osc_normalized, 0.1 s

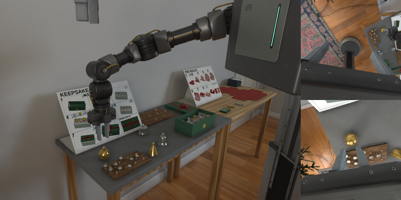R 607 -235 113, 0 0 -100, -77 -63 0, 28. L 571 118 573, 1 0 -100, 0 -100 0, 110. Base. Camera 484 585 546, -9 -95 -31, -100 9 3

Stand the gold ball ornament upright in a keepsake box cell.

[-0.001, 0.000, -0.093, 0.000, 0.000, 0.000, 0.50, 0.000, 0.000, 0.000, 0.000, 0.000, 0.000, -1.00, 0.000, 0.000, 0.000]
